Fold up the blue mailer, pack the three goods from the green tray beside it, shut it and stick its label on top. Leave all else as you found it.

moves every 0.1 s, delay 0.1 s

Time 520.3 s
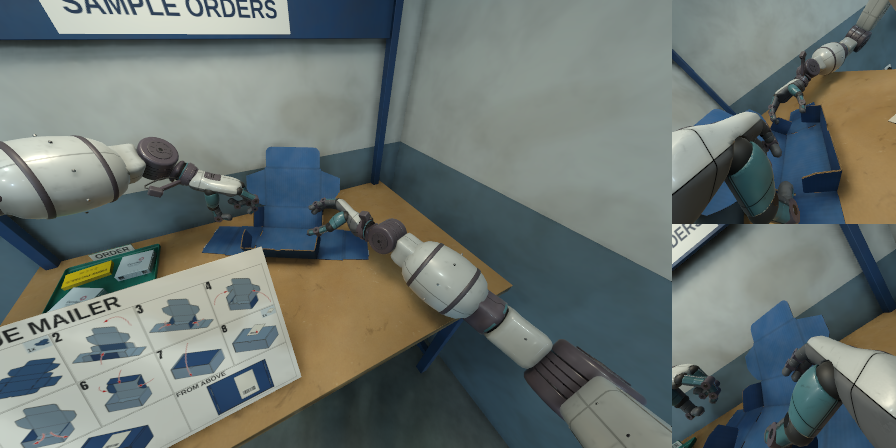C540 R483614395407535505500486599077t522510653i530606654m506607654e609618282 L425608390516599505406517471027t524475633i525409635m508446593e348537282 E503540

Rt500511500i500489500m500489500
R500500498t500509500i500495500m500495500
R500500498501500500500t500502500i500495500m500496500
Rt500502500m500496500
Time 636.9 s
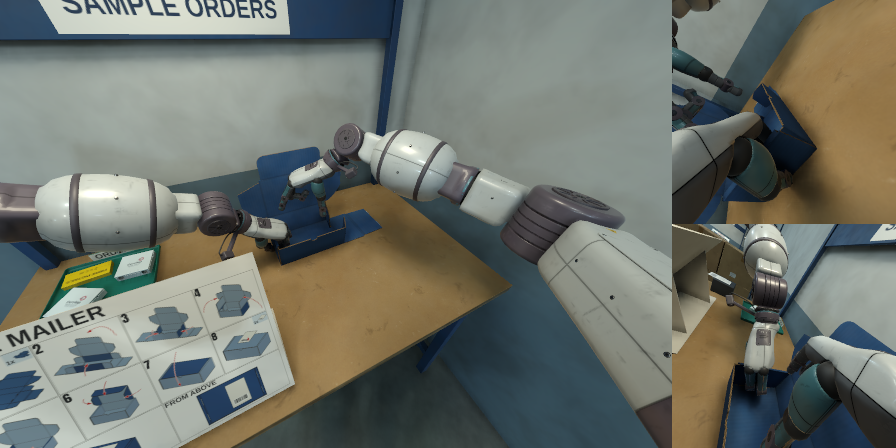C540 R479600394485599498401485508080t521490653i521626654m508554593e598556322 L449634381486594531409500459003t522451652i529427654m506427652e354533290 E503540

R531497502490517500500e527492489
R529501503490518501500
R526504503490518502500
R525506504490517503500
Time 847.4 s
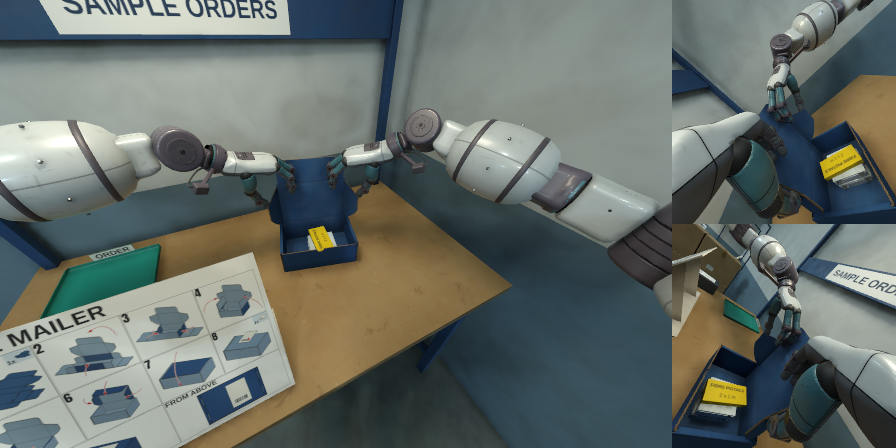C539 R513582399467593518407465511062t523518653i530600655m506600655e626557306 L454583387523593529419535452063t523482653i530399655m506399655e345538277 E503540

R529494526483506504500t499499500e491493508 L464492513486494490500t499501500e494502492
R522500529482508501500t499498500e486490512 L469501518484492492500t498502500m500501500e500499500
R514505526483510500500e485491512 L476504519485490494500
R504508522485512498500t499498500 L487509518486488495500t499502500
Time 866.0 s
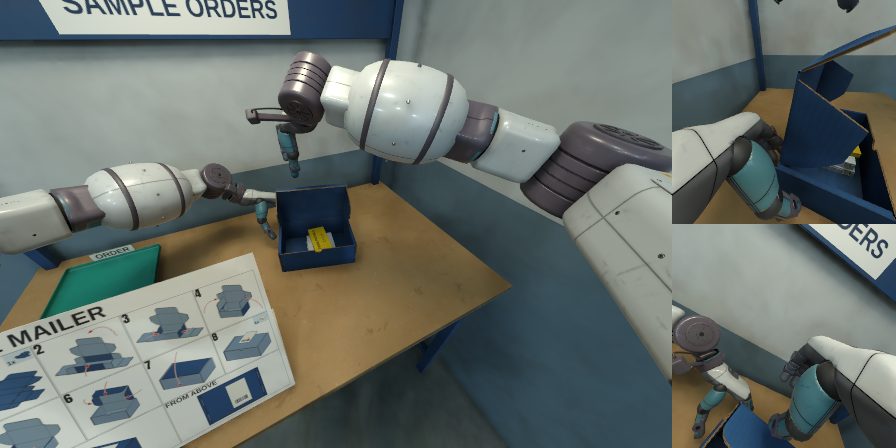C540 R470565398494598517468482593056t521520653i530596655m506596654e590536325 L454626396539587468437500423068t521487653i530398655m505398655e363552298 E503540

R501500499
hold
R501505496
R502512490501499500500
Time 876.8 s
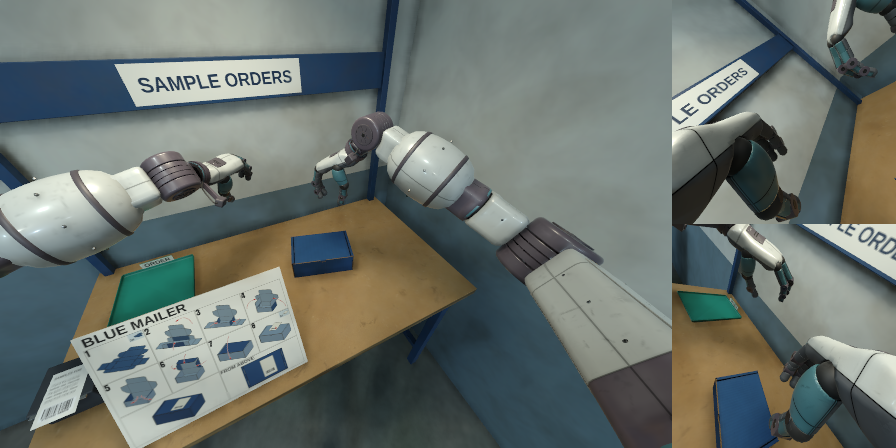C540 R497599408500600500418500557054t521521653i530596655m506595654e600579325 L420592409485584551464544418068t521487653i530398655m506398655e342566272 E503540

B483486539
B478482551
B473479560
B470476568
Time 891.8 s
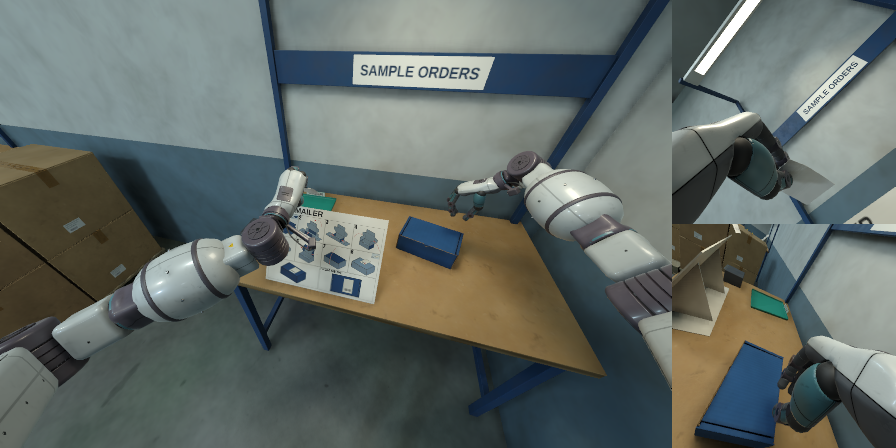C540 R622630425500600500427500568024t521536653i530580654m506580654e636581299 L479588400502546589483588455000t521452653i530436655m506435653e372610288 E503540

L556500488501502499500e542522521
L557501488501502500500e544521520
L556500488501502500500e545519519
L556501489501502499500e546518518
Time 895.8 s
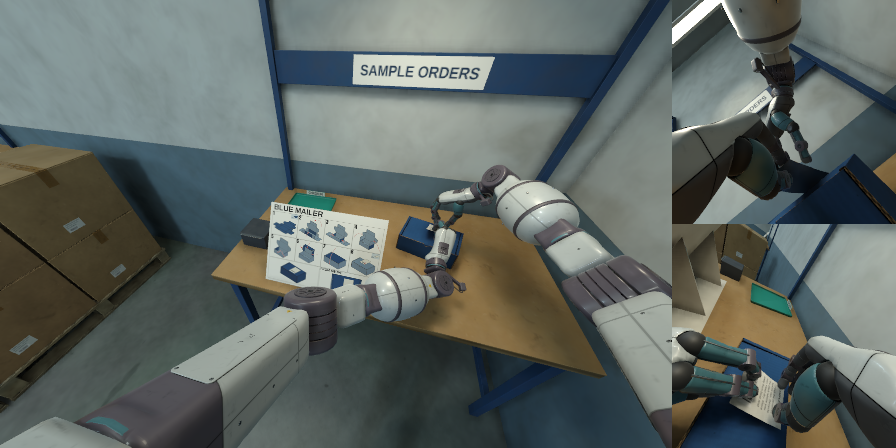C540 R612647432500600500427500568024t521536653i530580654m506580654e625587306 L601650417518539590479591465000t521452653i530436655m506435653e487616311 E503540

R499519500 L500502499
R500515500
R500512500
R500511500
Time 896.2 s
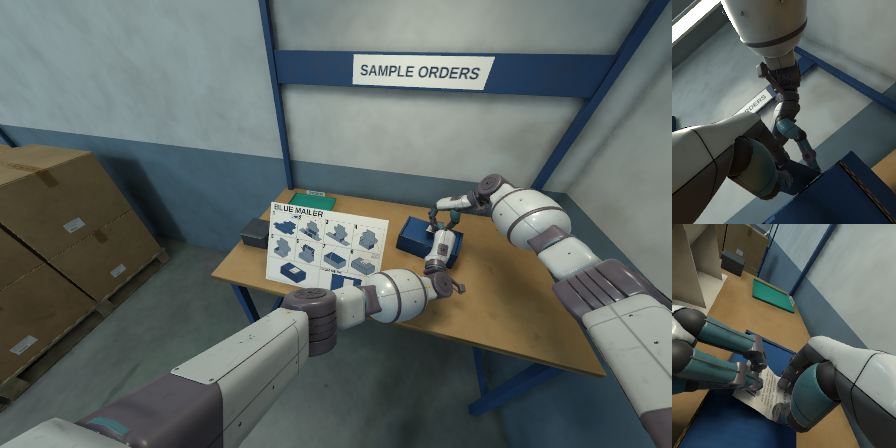C540 R612653432500600500427500568024t522536653i530580654m506580654e623589307 L601650417518539590479591465000t521452653i530436655m506435653e487616311 E503540

R500510500
Lt501491497m500503498
L500500500t501489497i499505498m500504498
Lt502488496i499506498
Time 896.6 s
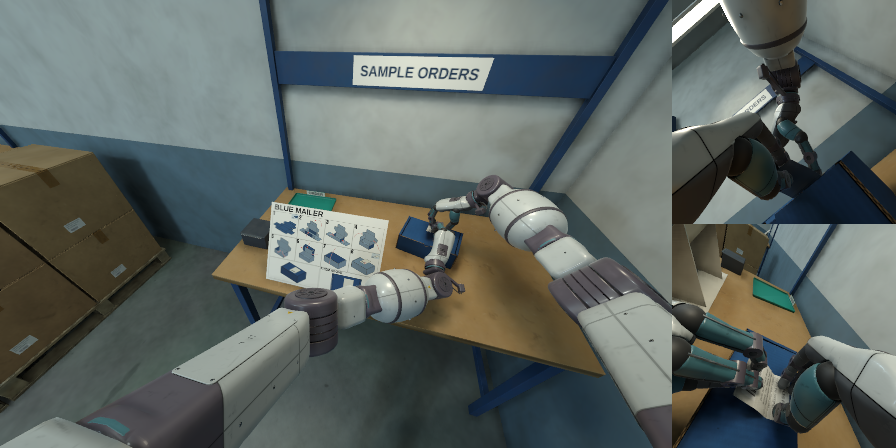C539 R612653433501600500427500568024t522536653i530580654m506580654e622589308 L601650417518539590479591465000t521452653i530436655m506435653e488616312 E503540

hold
Rt499500501 Lt501494498i500503499m500502499
Lt500501500i501500500m500501500
Ri500501501m500501501 L501497502i500499500m500499500
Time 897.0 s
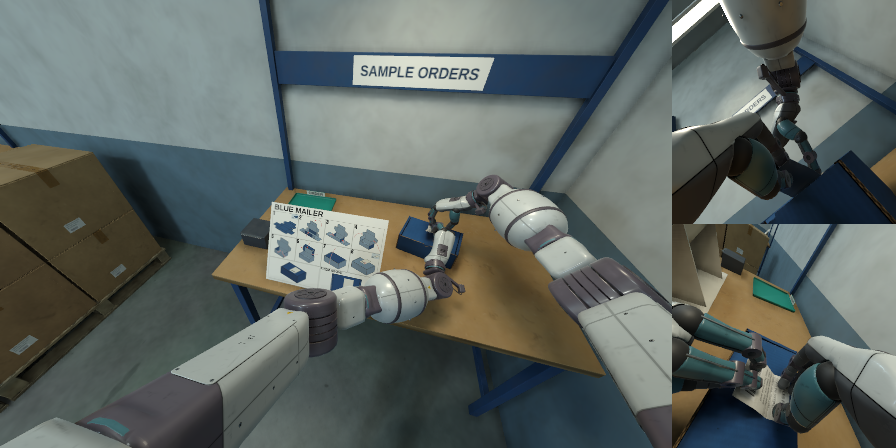C539 R612653433501600500427501568023t521536653i530580654m506580654e622589308 L601650417518539590479591465000t521453653i530436655m506435653e488616312 E503540

R501510500500500501500i500501500 L501497502t500501500i500499500
R500510499 L501497502t500501500i500498500m500498500
R499510497e506503494 L501498502i500498500m500498500
R498510495t500499500 L501498502t500504499i500494500m500495500
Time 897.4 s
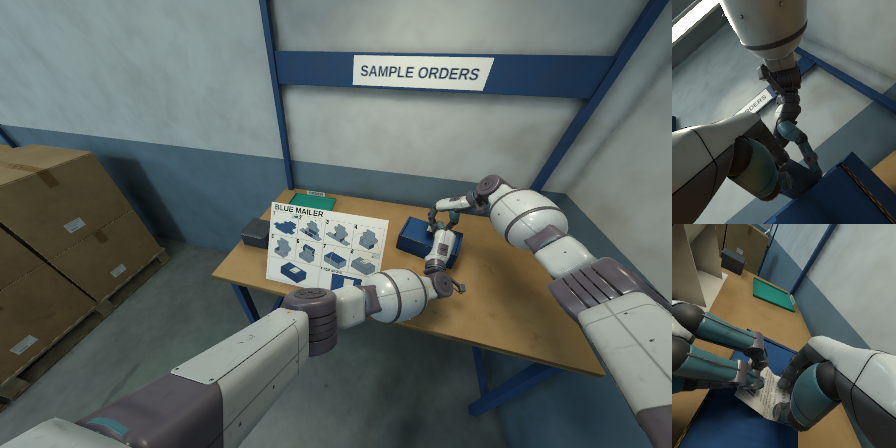C539 R612653432501600500427501568023t520537653i530581654m506580654e623589308 L601649417518539590479591465001t522455653i530434655m506433653e488616312 E503540

R497510494 L501498502t499509500i500489500m500491501
R497510494 L501498502t499510500m500492501
R497509493t505497500 L501498502t499508500m500494501
R496509493t506497501 L498499498t500505500
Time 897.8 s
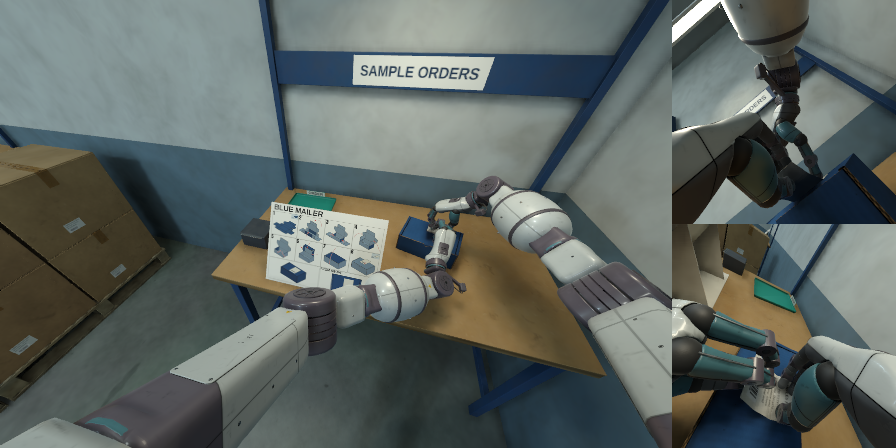C539 R611653431501600500427500568022t517537653i530580654m506580654e626589305 L601649417518539590479591465020t521465653i530424655m506424654e487616312 E503540

R496509493t506497501 L493500490
R497509494t505497501i500500501 L489502484
L487502481t499497499i499500500e475509501
L488501480t498495499
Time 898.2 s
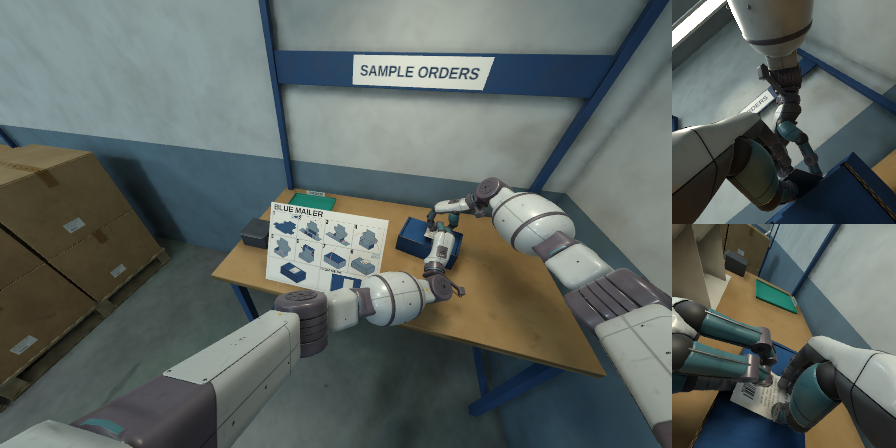C539 R609653429500600500427500568024t524536653i530580655m506580654e627590303 L598649411518539590479591465024t522468653i530423655m506423654e480619312 E503540

Ri501500500m500502501 L488502482t500495500
R499509496t500498501 L488502482499500501500t500495500
R496509490i501501500 L488496481498500502500
R493509486t500498501 L487492480497500502500t500498500
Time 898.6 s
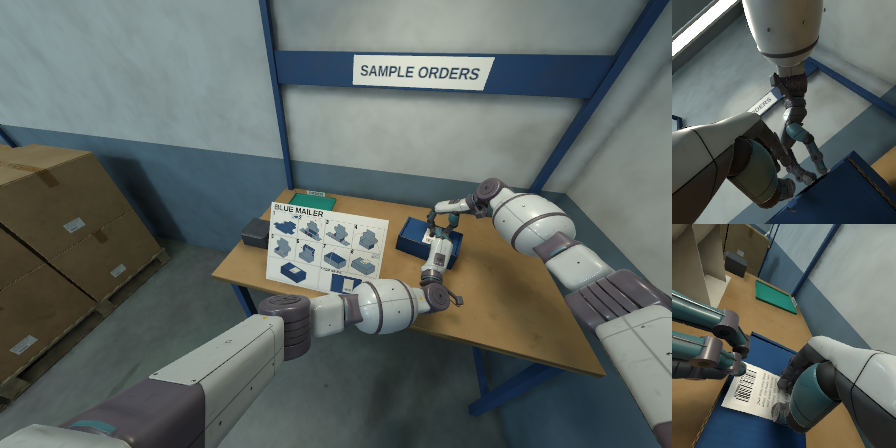C540 R609653428500600501427500568023t521536653i530580655m506580654e628591301 L593649403518540590478591464019t521462653i529423655m506423654e470623311 E503540

R491509484i500501500m500502501 L487490478497500502500
R490509483 L486492478497500502500e475505500
R491509484 L486491479497500502500
R492508484t504497501 L487490480497500502500
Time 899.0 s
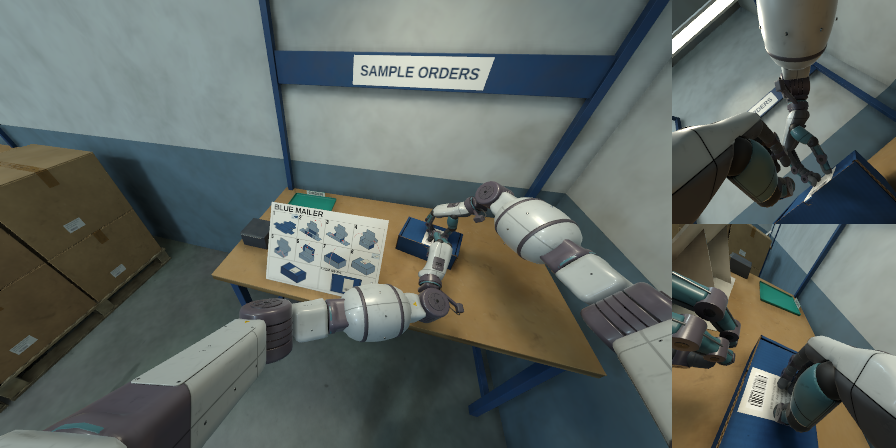C539 R605653422501600501427500568024t520536653i530580655m506581655e633593296 L587645394517545588476588460018t522461653i529423655m506423654e459626311 E503540

R492508484 L488492479497500502500
R491508484 L490493484
R491508484 L495497492
R493508488t503498500
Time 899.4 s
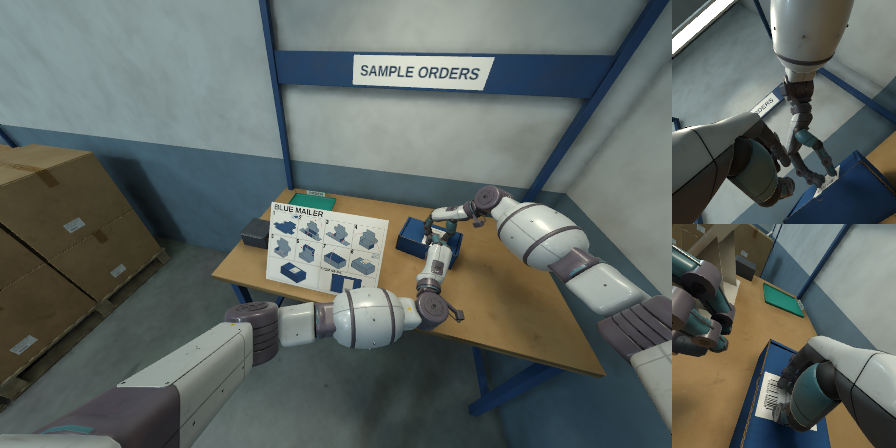C539 R602654416501600501427500568025t521535654i530580655m506581655e637594290 L583642387516547587474587458018t522461653i529423655m506423654e453628310 E503540

R496507493
hold
R499507498
Rm500501501
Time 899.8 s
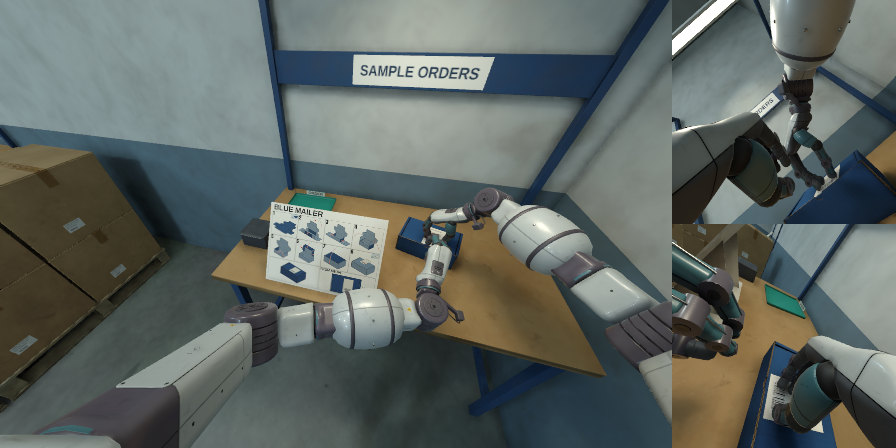C539 R601654415500600501427500568026t522534653i530580655m506581654e638595289 L583642387516547587474587458018t522461653i529423655m506423654e453628309 E503540

Rt503499501
Rt503500501
Rm500501501
Rt502500500
hold
L501502501
hold
Rt502501500m500500501
hold
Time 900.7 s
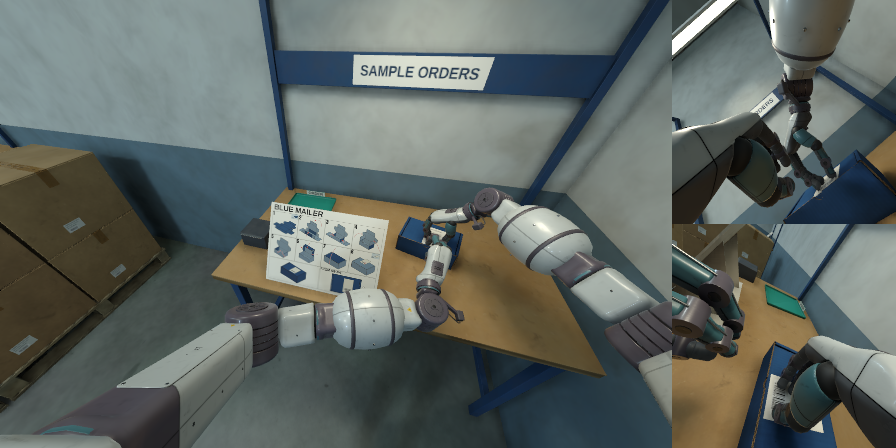C539 R601654415500600501427500568025t522535653i530580655m506580655e638595289 L583642387516547587474587458018t522461653i529423655m506423654e454628309 E503540

R500505498t502499500i499502500m500502500 L499498501499500500500t500502500i500497500m500497500
R500493498t502495500i499505500m500507500 L496488501498500501500t500506500i500494500m500494500e494494506
R501478499t501490500i500508500m500512500 L492476501497500502500t500509500i500491500m500491500e489491510
R506463504t499488500i500510500m500513500 L490469500497500502500t500511500i500489500m500489500e487489510
R512459507t498489500i500511500m500510500 L488469499496500502500t500511500i500489500m500489500e487490509
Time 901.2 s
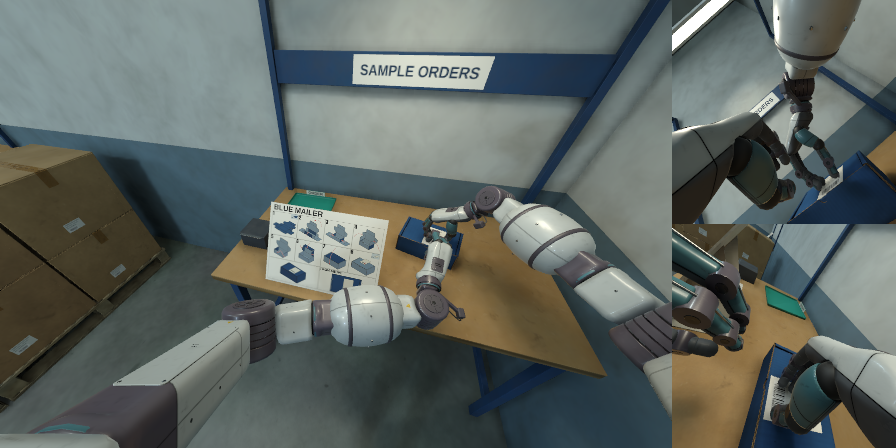C540 R601647414500600501427500568039t523528653i530587655m506589655e640591288 L581635387515550585473585455032t521468653i530416655m506416654e449625312 E503540

R519461511t498491500i500510500m500507500 L489471498496500502500t500511500i500489500m500489500e488490509
R527462516 L490472500497500502500t500509500i500491500m500491500e490490509
R532463520 L494483500498500502500
R530466519
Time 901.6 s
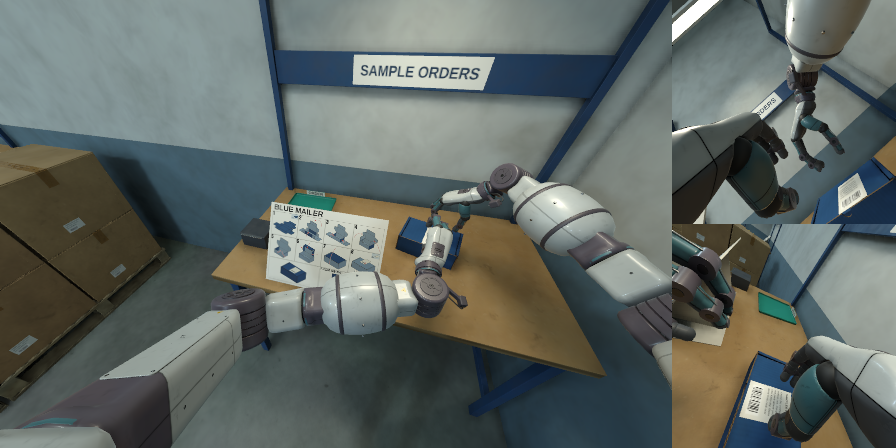C540 R610631420500600500427499568059t521518653i530598655m505598655e639583295 L577623386514554583470582452057t521480653i530403655m506403654e445621316 E503540

R519479511
R508492504
hold
hold
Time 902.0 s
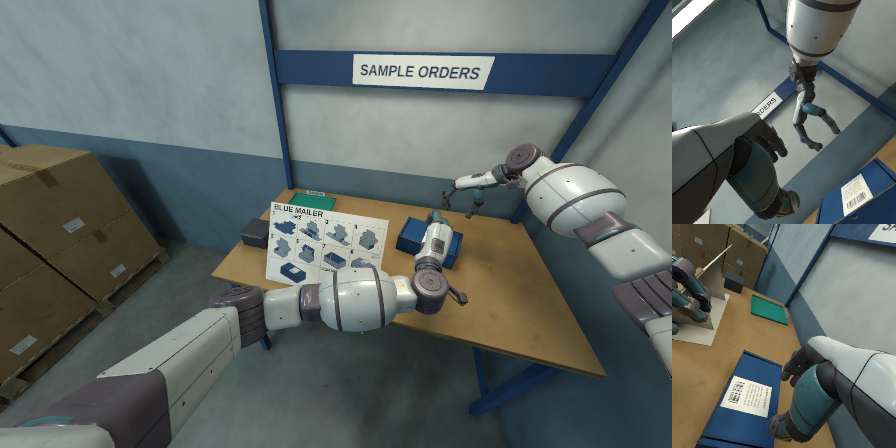C540 R617623423499600500427500568060t521518653i530598655m505598655e638580298 L576623386514555583470582451060t521482653i530402655m506401654e445621315 E503540

hold
hold
hold
R500502501
hold
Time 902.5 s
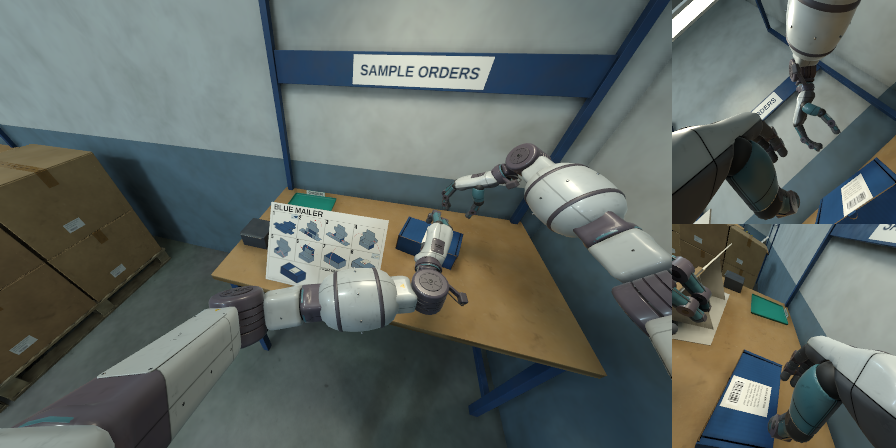C540 R617623424500600500427500568060t521518653i530598655m505598655e637580298 L576623386514555583470582451060t521482653i530402655m506401654e445621315 E503540

R499502500
hold
hold
hold
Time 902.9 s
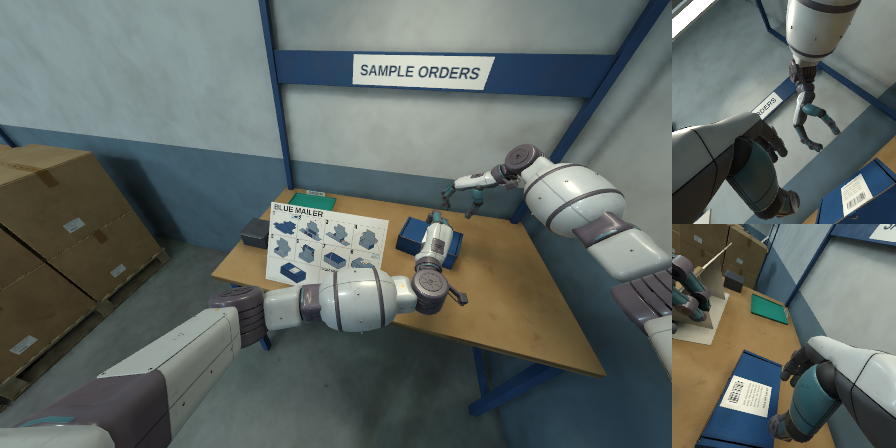C540 R617624424500600500427500568060t521518653i530598655m505598655e637580298 L576623386514555583470582451060t521482653i530402655m506401654e445621315 E503540

hold
hold
hold
hold
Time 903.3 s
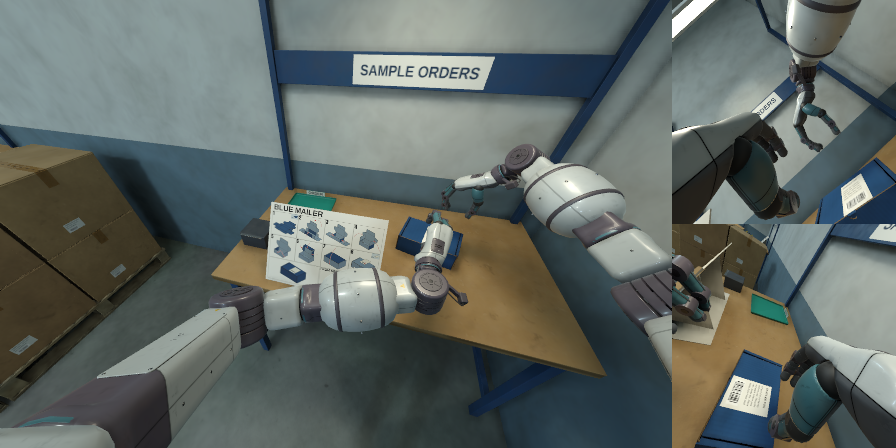C540 R617624424500600500427500568060t521518653i530598655m505598655e637580298 L576623386514555583470582451060t521482653i530402655m506401654e445621315 E503540

hold
hold
hold
hold
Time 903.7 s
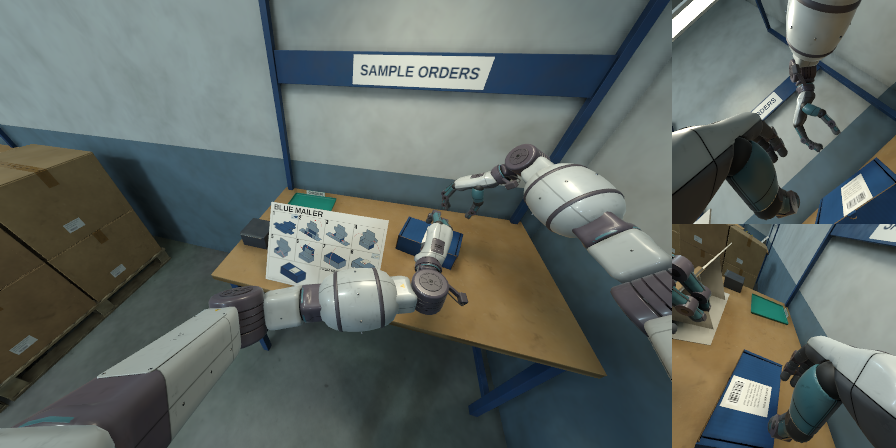C540 R617624424500600500427500568060t521518653i530598655m505598655e637580298 L576623386514555583470582451060t521482653i530402655m506401654e445621315 E503540

done
